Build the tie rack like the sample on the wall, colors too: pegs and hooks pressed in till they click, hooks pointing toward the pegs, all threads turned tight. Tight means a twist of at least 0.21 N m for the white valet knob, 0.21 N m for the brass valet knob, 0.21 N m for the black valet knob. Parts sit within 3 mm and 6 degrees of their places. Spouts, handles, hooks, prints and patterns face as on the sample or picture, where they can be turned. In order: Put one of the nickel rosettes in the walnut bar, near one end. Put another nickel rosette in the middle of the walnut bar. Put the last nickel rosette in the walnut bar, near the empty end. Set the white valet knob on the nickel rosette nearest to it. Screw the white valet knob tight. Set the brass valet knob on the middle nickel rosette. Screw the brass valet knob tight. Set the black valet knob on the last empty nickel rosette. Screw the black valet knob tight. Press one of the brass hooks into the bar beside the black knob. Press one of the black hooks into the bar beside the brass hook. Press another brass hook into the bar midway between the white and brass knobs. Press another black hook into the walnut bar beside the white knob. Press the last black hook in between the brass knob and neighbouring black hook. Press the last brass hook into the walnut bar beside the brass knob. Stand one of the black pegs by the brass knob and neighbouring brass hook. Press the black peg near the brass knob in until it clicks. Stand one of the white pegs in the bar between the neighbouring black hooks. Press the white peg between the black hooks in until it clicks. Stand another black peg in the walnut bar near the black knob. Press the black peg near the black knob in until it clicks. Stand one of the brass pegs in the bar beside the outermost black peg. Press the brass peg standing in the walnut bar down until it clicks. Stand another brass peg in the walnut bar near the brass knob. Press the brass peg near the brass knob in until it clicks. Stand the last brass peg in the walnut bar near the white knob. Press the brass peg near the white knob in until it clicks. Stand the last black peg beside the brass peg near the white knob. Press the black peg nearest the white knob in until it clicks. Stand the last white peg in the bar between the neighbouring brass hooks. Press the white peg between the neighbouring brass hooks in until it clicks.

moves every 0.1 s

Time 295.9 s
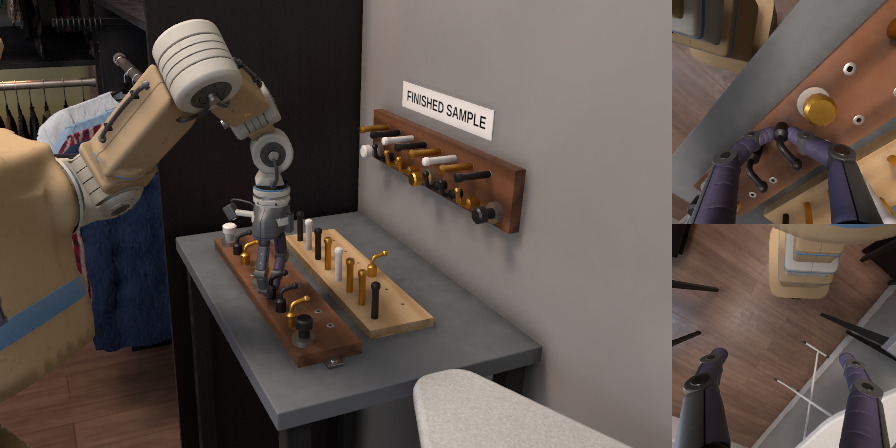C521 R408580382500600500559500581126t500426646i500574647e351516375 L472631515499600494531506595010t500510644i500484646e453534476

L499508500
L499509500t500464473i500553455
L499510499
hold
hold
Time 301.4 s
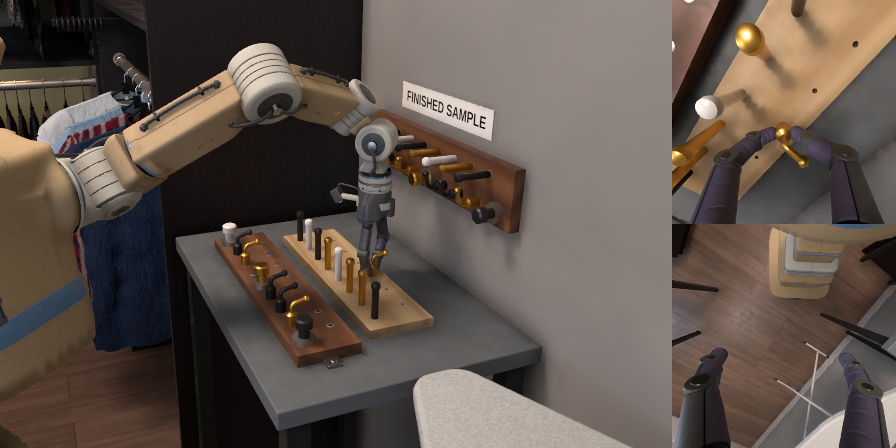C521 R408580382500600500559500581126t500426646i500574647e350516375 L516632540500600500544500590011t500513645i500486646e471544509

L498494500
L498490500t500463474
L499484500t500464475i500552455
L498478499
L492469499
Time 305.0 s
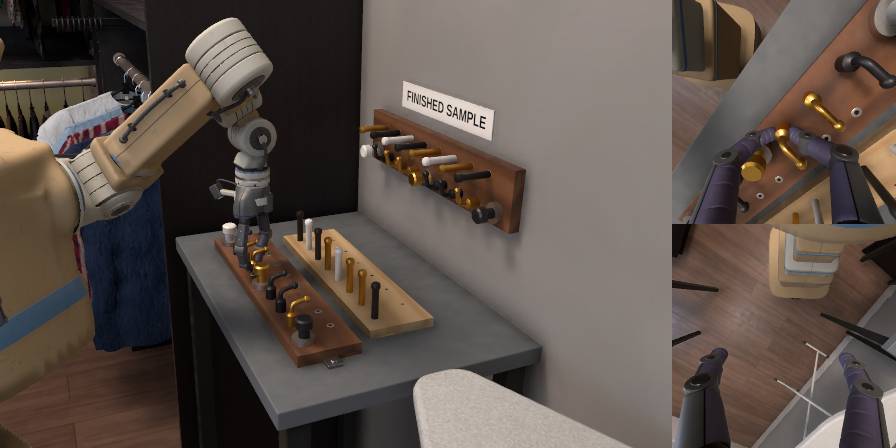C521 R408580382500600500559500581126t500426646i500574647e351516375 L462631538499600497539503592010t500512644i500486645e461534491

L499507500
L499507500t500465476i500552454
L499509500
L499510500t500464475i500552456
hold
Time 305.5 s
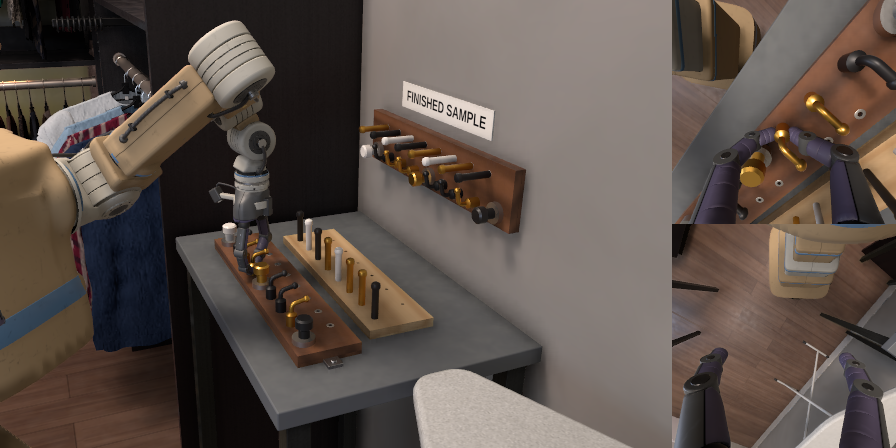C521 R407580381500600500559500581126t500426646i500574647e351516375 L462632538499600498539502592009t500511643i500485645e462535492

hold
L499504499
L498500499
L498498500
L499497500
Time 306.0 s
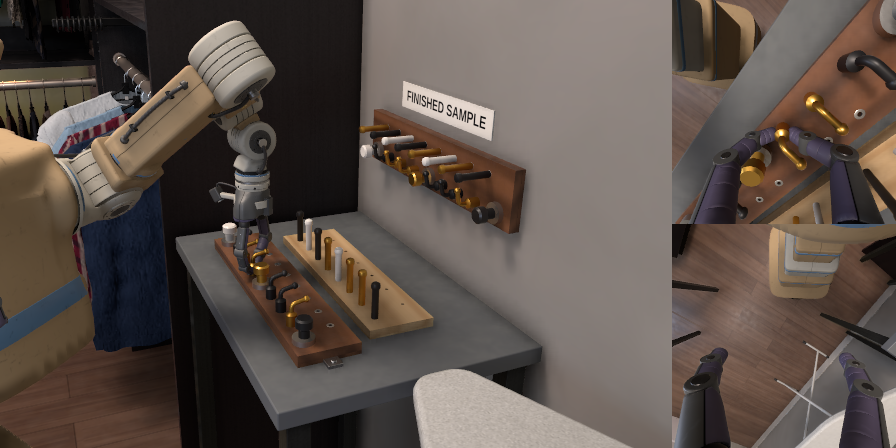C521 R408580382500600500559500581126t500426646i500574647e351517375 L462632538499600497539503592010t500512643i500485645e462535491

hold
hold
Lt500480490i500532483
L499499500t500499500i500501500
Lt500502500i500498500
L499498500t500504500i500497500
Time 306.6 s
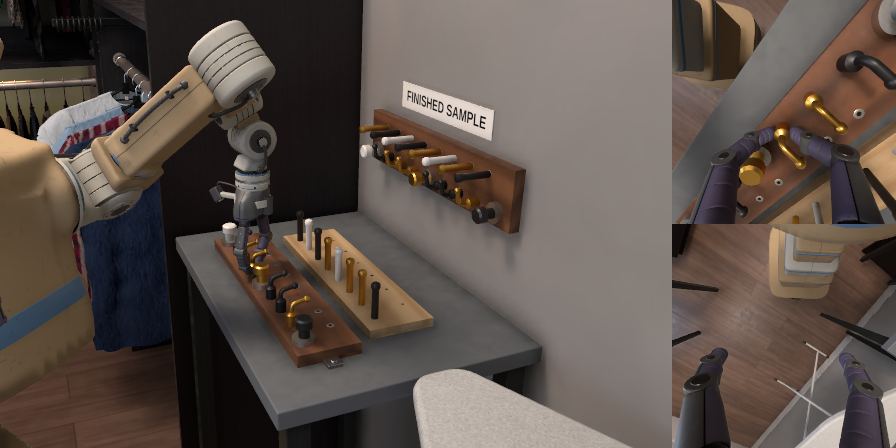C521 R408580382500600500559500581126t500426646i500574647e351516375 L462632538499600497539503592015t500514644i500483646e462535491

L498492499t500506500i500496500
L499483500t500504501i500498500
L501470501
L505462505t500501501
L516468513501501500500t500502501
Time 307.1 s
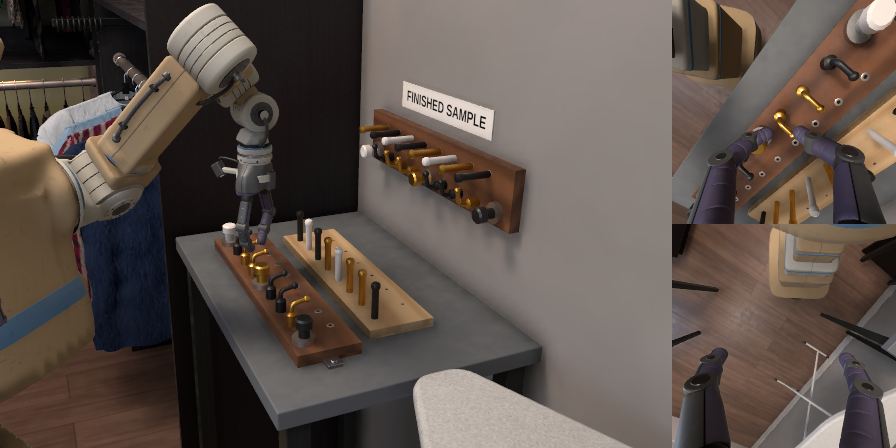C521 R408580382500600500559500581126t500426646i500574647e351516375 L464618540499600498539502592022t500519645i500480646e456530489

L528478521501502500500
L535488526501502499500
L536494527501502499500i500499500
L536498527501502499500
L533500525501502498500
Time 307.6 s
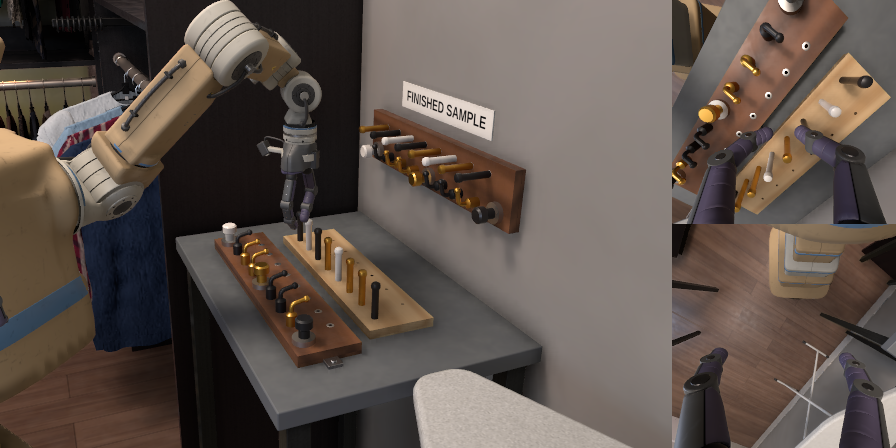C521 R408580382500600500559500581126t500426646i500574647e351516375 L484614553499600499543501590024t500520646i500480646e458529503

L525501519
L516501512
L507501505
L501499501
hold
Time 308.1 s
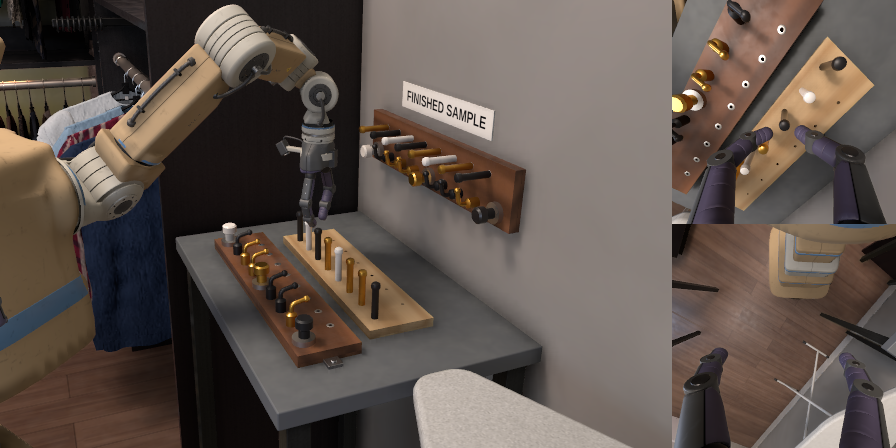C521 R408580382500600500559500581126t500426646i500574647e351516375 L490615558500600500543500590024t500520646i500479646e460531511

hold
L499506500
L499513500
L499516500
L499516500
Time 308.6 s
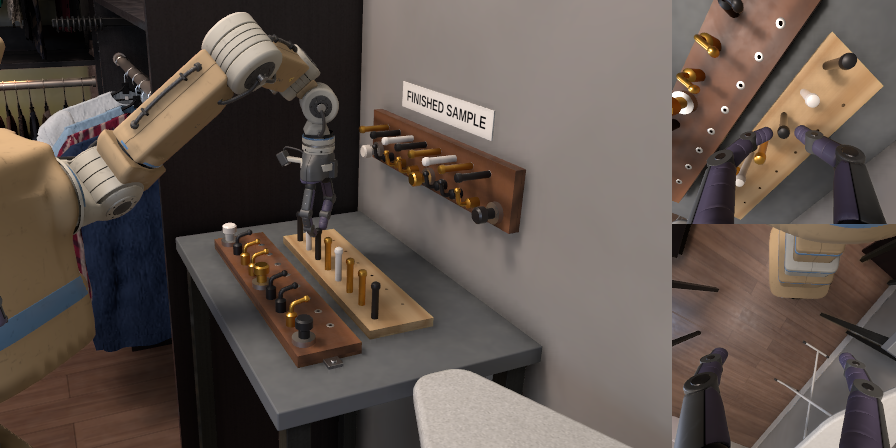C521 R408580382500600500559500581126t500426646i500574647e351516375 L491621558500600500543500590024t500520646i500479646e463534511

L499512500
L498508500
hold
hold
L499498499
Lt500495500i500504500
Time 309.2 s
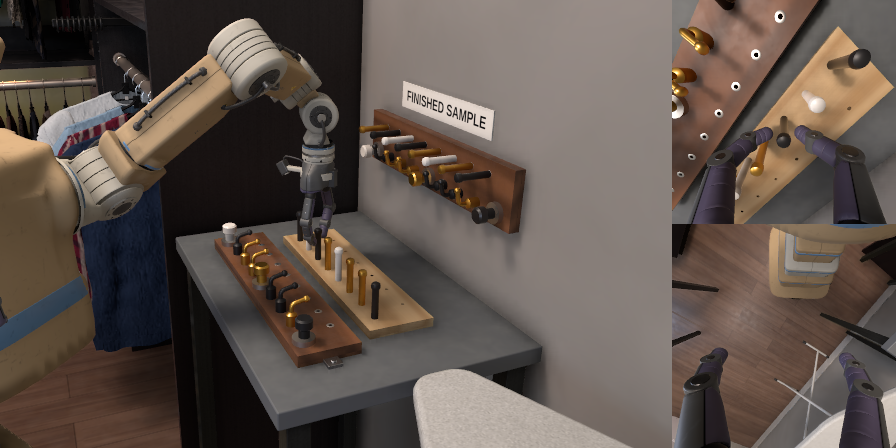C521 R408580382500600500559500581126t500426646i500574647e351516375 L491625558500600500543500590024t500520646i500479646e465536511

hold
hold
Lt500495500i500504500
Li500504500
Lt500495500i500504500
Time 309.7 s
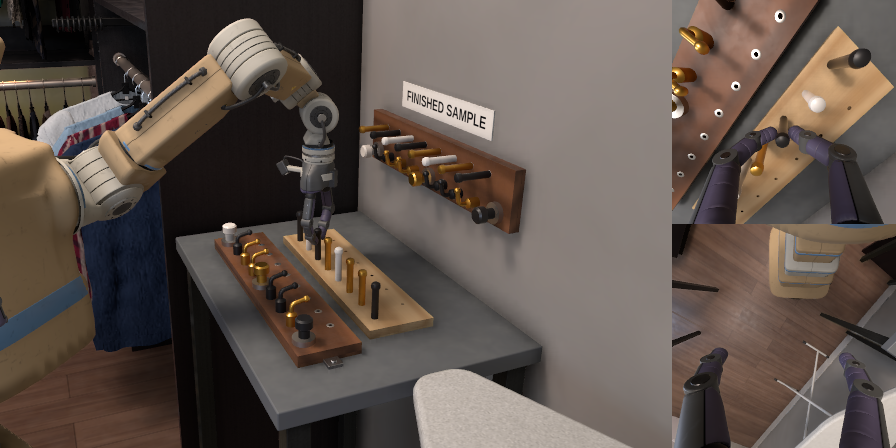C521 R408580382500600500559500581126t500426646i500574647e351516375 L491625558500600500543500590011t500513646i500485646e465536511

Lt500495500i500504500
Lt500499500i500501500
Lt500494497i500510496
Lt500489494i500519491
Lt500484491i500525487
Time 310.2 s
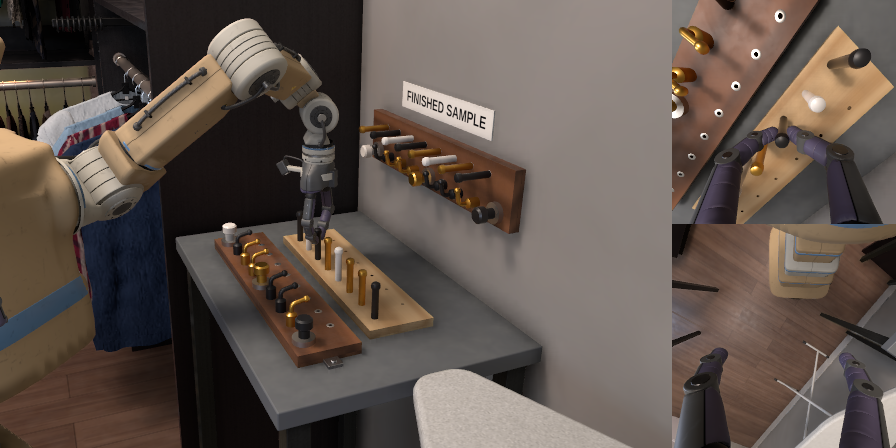C521 R408580382500600500559500581126t500426646i500574647e351516375 L491625558500600500543500590006t500510645i500487646e465536511

Lt500485492
L498497500t500485493
L499493500
L499488500
L498482500
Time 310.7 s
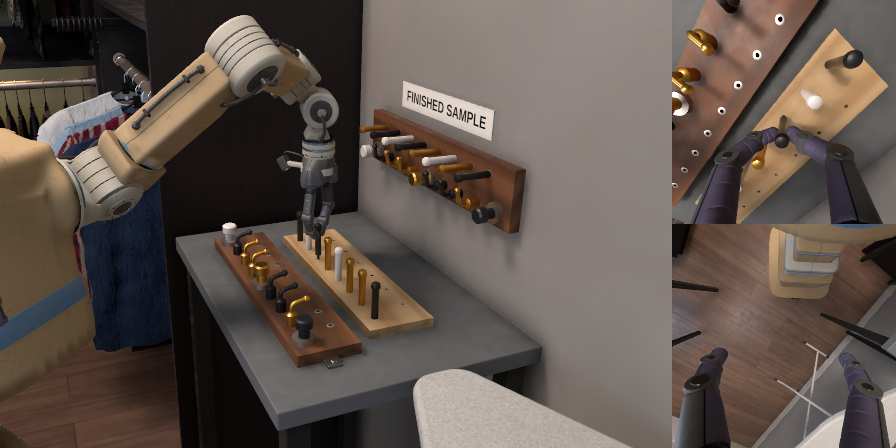C521 R408580382500600500559500581126t500426646i500574647e351516375 L491621558500600500543500590006t500510645i500487646e464535511

L493477492e488487493
L485476478e485484478
L477480467
L473490461
L475498464499500501500
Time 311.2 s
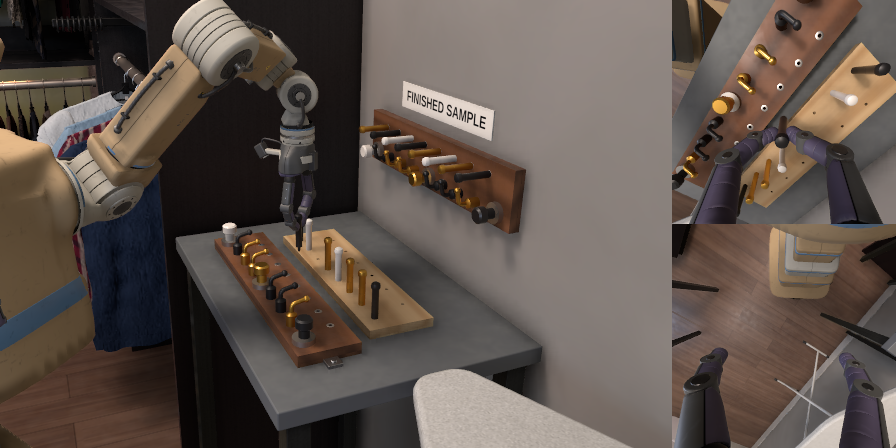C521 R408580382500600500559500581126t500426646i500574647e351517375 L481613543501600500543499590006t500510645i500487646e456528496

L481502473
L488502484
hold
hold
L498499500
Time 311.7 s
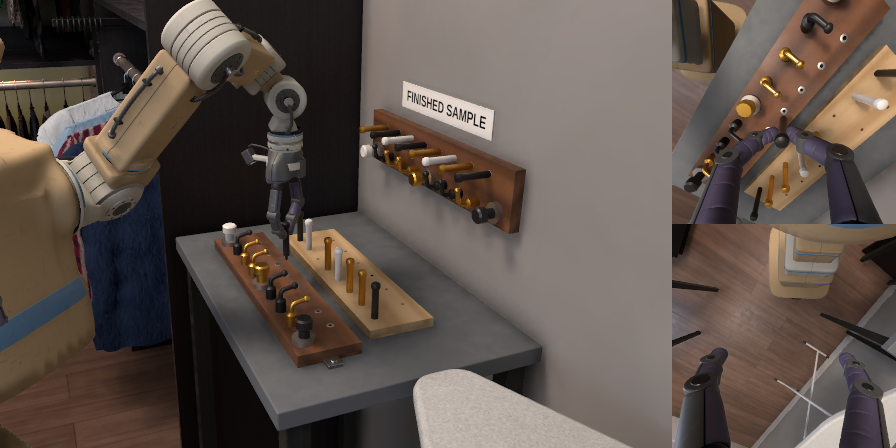C521 R408580382500600500559500581126t500426646i500574647e351517375 L477614538500600499543501590006t500510645i500487646e454528489

hold
L499503500
L499510501499500500500
L499514501
L499513500
L498509500
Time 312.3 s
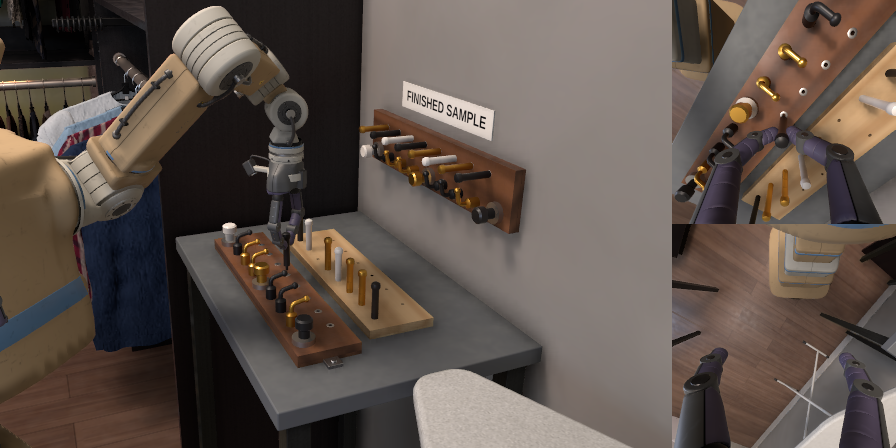C521 R408580382500600500559500581126t500426646i500574647e351517375 L477620538499600498543502590006t500510645i500487646e457531490

L498504500
L499502500
L499503500
L499502500
hold
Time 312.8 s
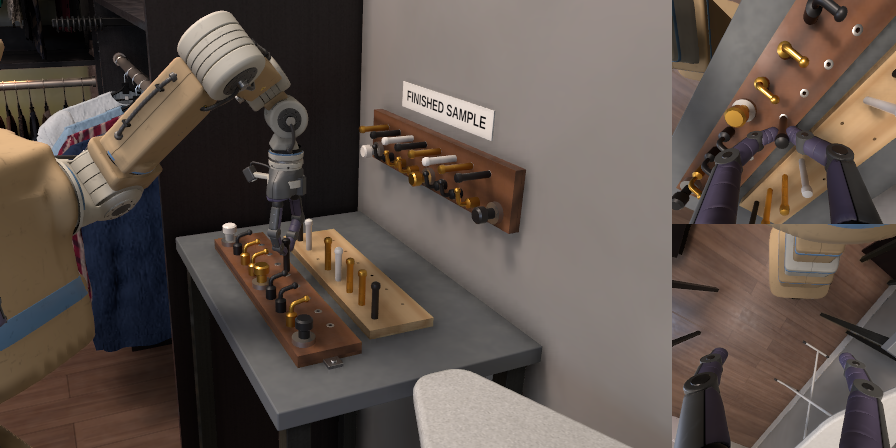C521 R408580382500600500559500581126t500426646i500574647e351517375 L477622538500600498543502590006t500510645i500487645e459532490

hold
L499504500t500481490i500530484
L498507500t500480489i500531483
L498506500
hold
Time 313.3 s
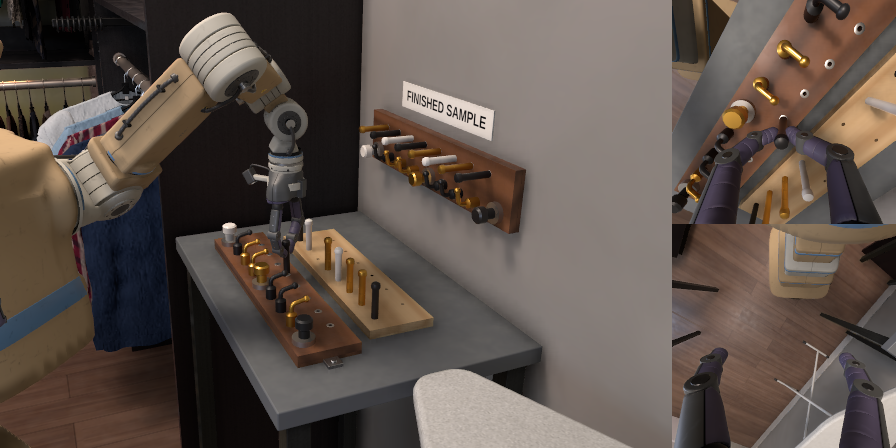C521 R408580382500600500559500581126t500426646i500574647e351517375 L477623538500600498543501590005t500509644i500487645e459533490

L499502500
L499501500t500485493i500524488
L499501500t500495498i500509497
Lt500501500i500499500
Lt500503500i500497500
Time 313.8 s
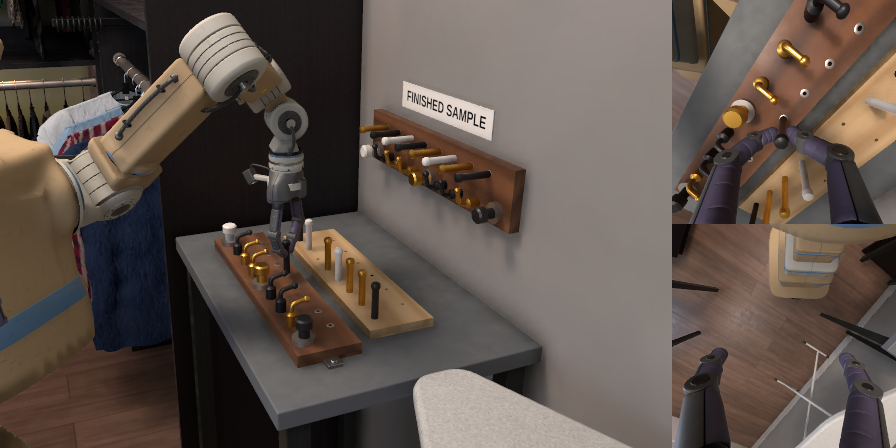C521 R408580382500600500559500581126t500426646i500574647e351517375 L477623538500600498543502590007t500510645i500486646e459533490

Lt500505500i500496500
L498499500t500509500i500494500
Lt500508501i500495501
Li500497501
hold
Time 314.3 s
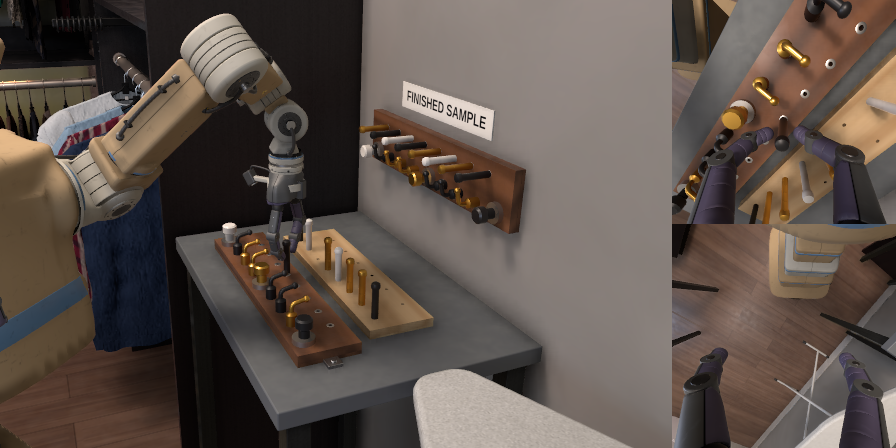C521 R408580382500600500559500581126t500426646i500574647e351517375 L477624538500600498543502590023t500520646i500480646e459533490

L499494500
L499489500
L498484499
L498481498
L499482498501500500500
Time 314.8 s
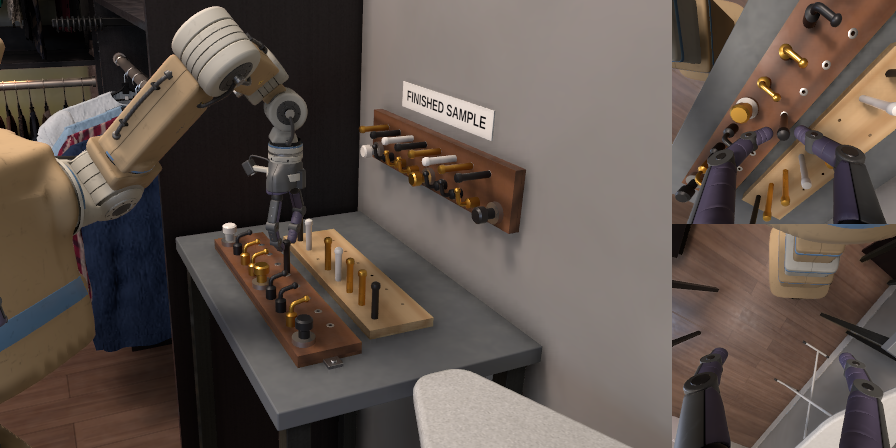C521 R408580382500600500559500581126t500426646i500574647e351517375 L477618538500600498543502590024t500520646i500480647e456530489

L499485499502500500500
L499492500
hold
L498498500
L498498500t500496500i500505500
hold
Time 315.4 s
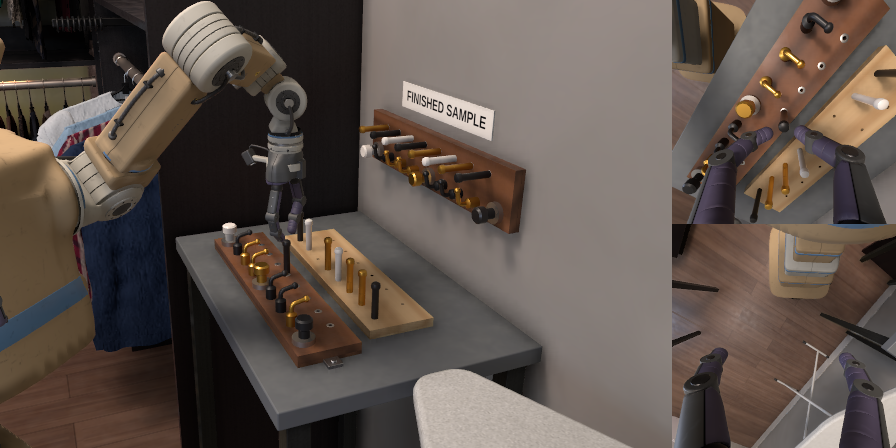C521 R408580382500600500559500581126t500426646i500574647e351517375 L477614538500600500543500590023t500520646i500480647e454529488

Lt500496500i500505500
Lt500496500i500505500
Lt500496500i500505500
Lt500496500i500505500
Lt500496500i500505500
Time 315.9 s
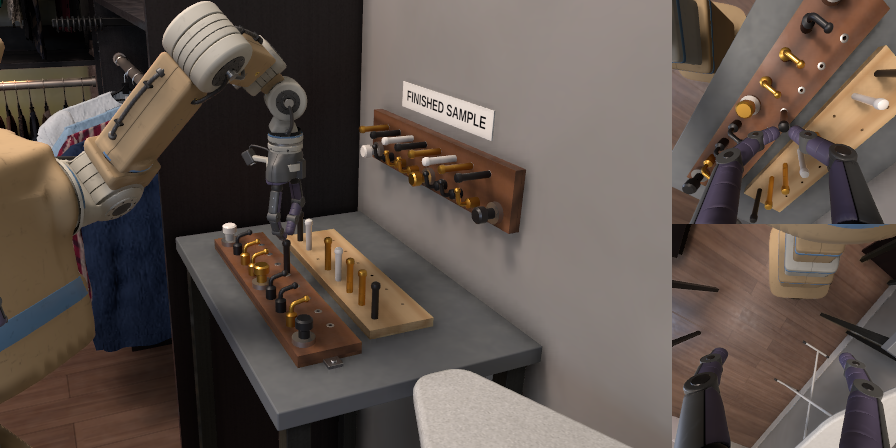C521 R408580382500600500559500581126t500426646i500574647e351517375 L477614538500600500543500590008t500513646i500488647e454529488

Lt500496500i500505500
Lt500496500i500505500
Lt500496500i500505500
L499499500t500496500i500504500
L499502500t500497499i500506498
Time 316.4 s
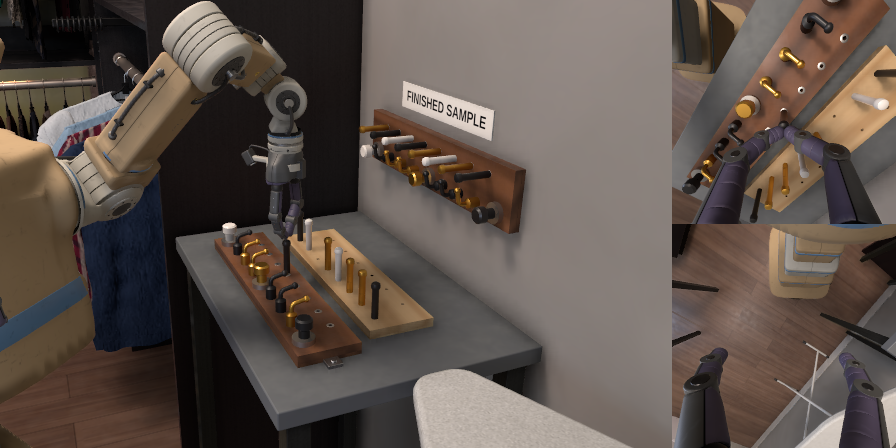C521 R408580382500600500559500581126t500426646i500574647e351517375 L477614538500600500543500590000t500508646i500493647e454529488

L498506500t500489495i500517492
L498507499t500494498i500510496
L498508498t500494498i500510496
L498510499
L499510499
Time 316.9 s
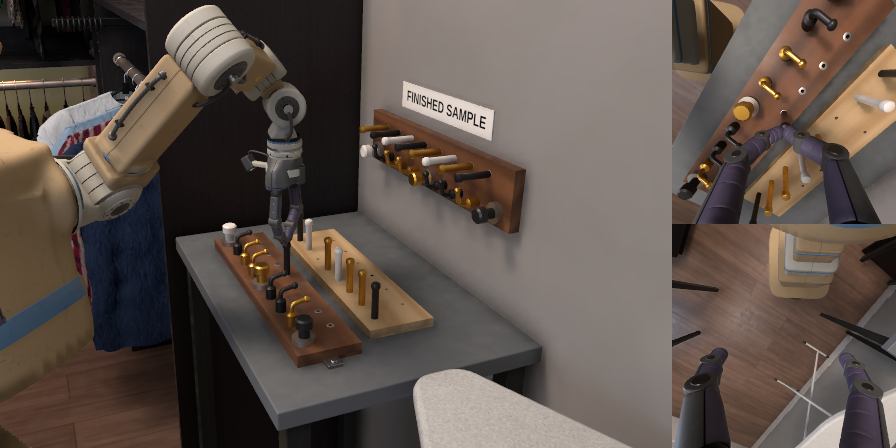C521 R408580382500600500559500581126t500426646i500574647e351517375 L477617538500600501543499590000t500506645i500493648e456530488

L499507499
Li500513494
L499503500t500493497i500514494
L499501500t500492497i500515493e498498502
Lt500491496i500516492e498497502
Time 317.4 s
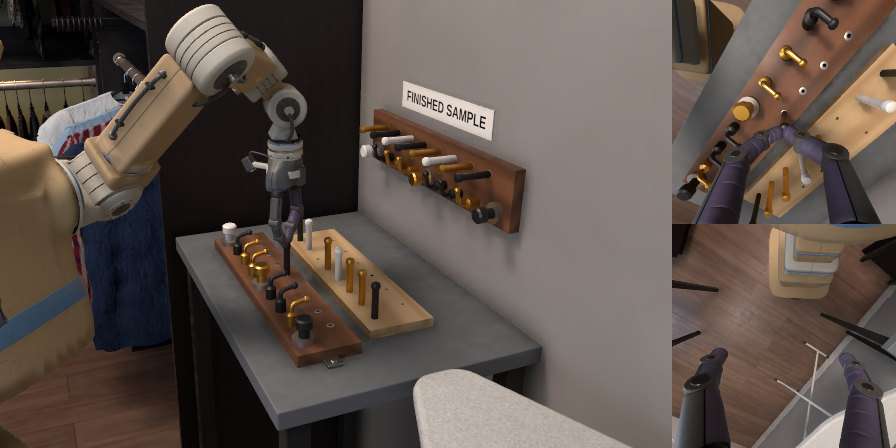C521 R408580382500600500559500581126t500426646i500574647e351517375 L477617537500600500543500590000t500507646i500493648e456530488

Li500518491
L499501500t500490495i500519491
Lt500489495i500520490
L499500500
L499493500t500495497i500513493
L503485500500498500500t500506499i500498497
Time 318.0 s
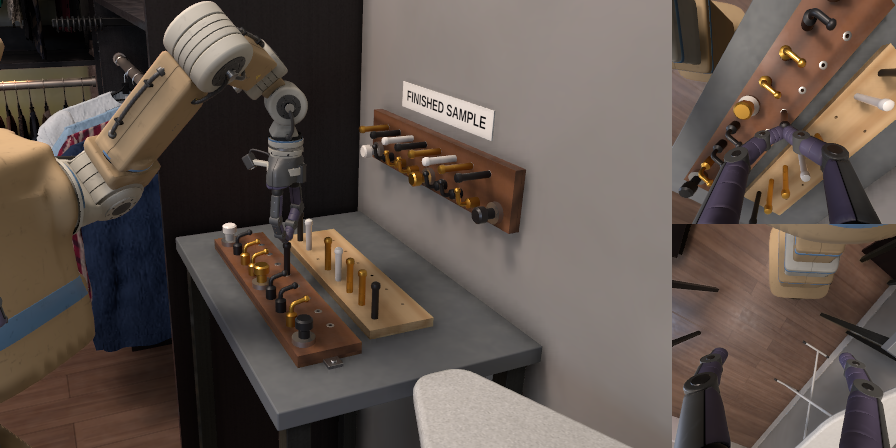C521 R408580382500600500559500581126t500426646i500574647e351517375 L477615537500600500543500590000t500507645i500495647e455529488

L518485498500491500500t500514501i500486500
L535489496500485499500t500513501i500485501
L543495495500482499500t500509501
L543500495500482499500
L532506496500486499500i500498500
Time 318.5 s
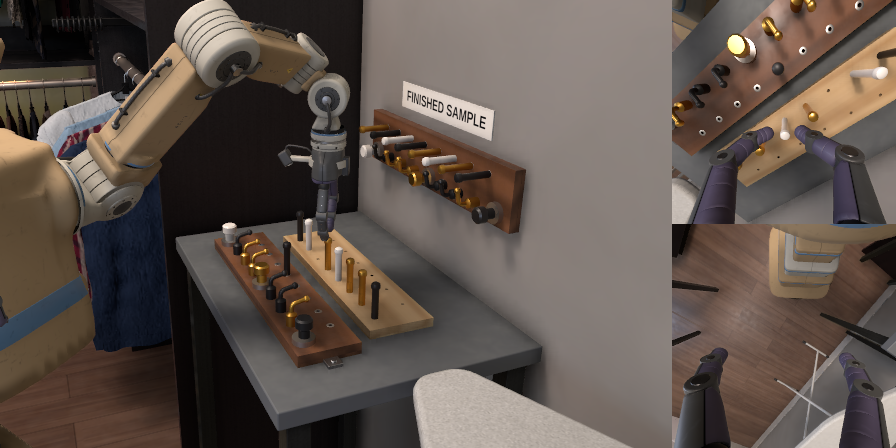C521 R408580382500600500559500581126t500426646i500574647e351516375 L497613535499600500516500599024t500521646i500480647e456529495

L518508498500491499500
L507505499500495499500
hold
hold
hold
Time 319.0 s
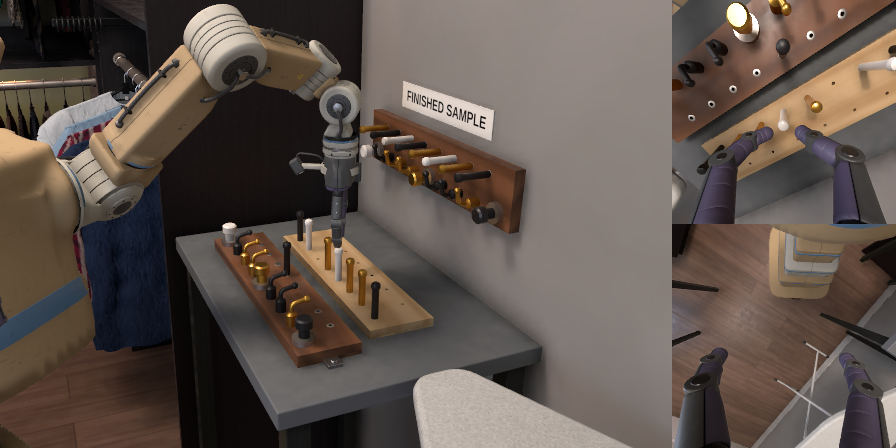C521 R408580382500600500559500581126t500426646i500574647e350516375 L500615535500600500510500600024t500521646i500480647e459530497

L499505500
L499512500
L499516500
L499516499
L498513499
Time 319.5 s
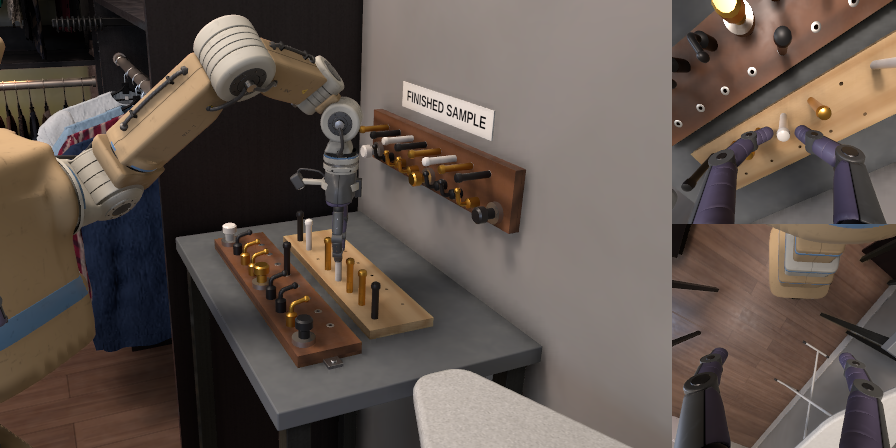C521 R408580382500600500559500581126t500426646i500574647e351516375 L501623535500600500510500600024t500521646i500480647e462534496

L498508500
hold
hold
Lt500495500i500506500
hold
Lt500495500
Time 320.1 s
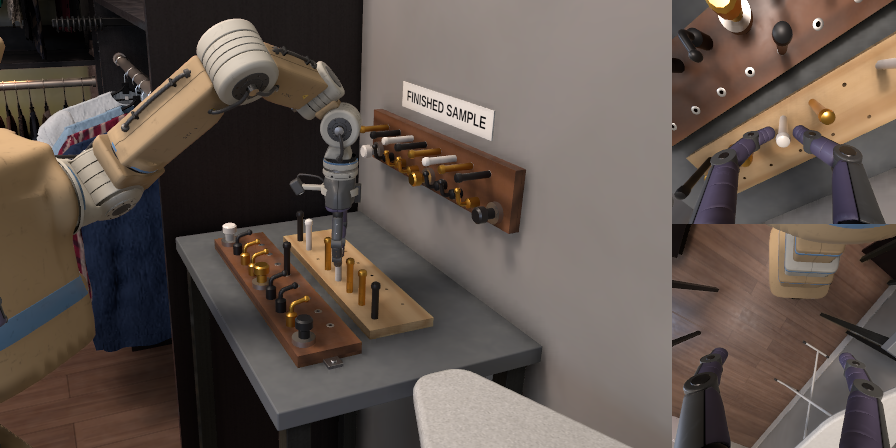C521 R408580382500600500559500581126t500426646i500574647e351516375 L501625535500600500510500600017t500517646i500483647e463535496

Lt500495500i500506500
Lt500495500i500506500
Lt500495500i500506500
Lt500497499i500505498
Lt500491496i500515493
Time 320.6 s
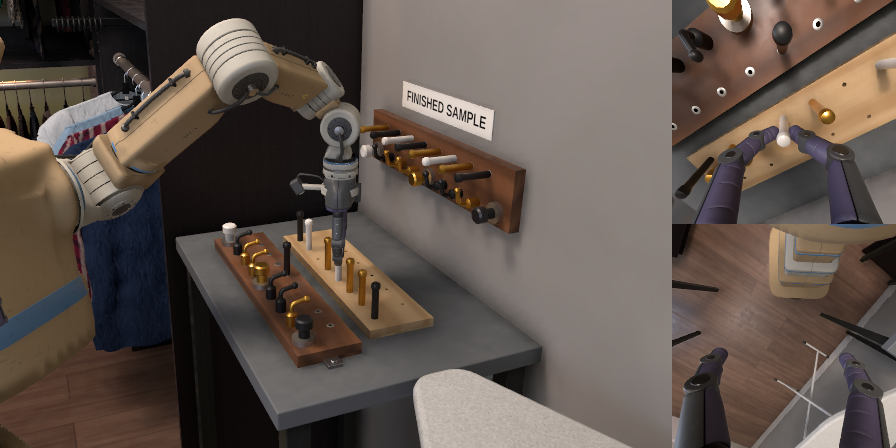C521 R408580382500600500559500581126t500426646i500574647e351516375 L501624535500600500510500600009t500513647i500487648e463535496

Lt500485492i500524487
Lt500483491i500525486
Lt500482491i500526486
L498495500t500483492
L498491500
